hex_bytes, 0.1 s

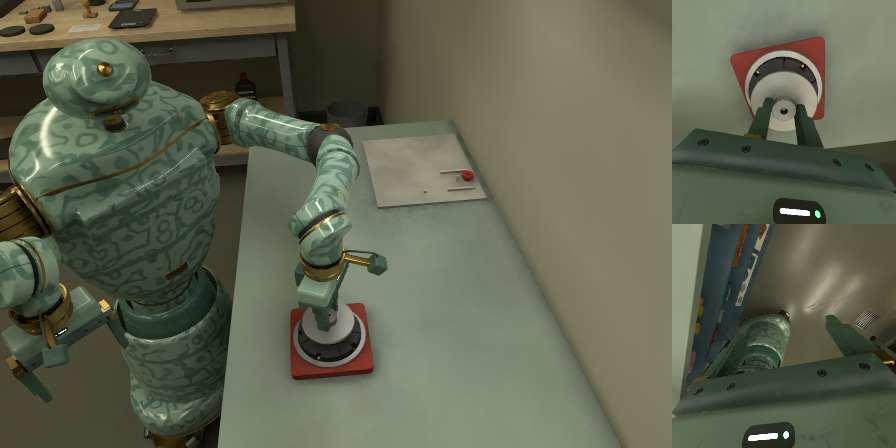R -404 617 385, 0 100 0, -68 0 -73, 110. L -42 662 500, 0 100 0, -32 0 -95, 31. Base. Camera 748, -3 67 74, 100 4 0

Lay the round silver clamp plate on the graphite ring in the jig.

8008008008008008000008007FC809800800800C4C800800800
